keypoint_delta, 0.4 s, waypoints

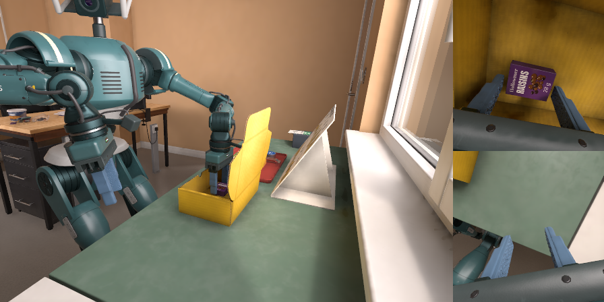R -225 242 467, 21 98 6, 21 2 -98, 48. L -11 356 755, 1 100 -1, -42 -1 -91, 71. Base. Camera 380, 1 30 95, 100 -3 0

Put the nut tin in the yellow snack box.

L507423512498501500502501498 B500500500
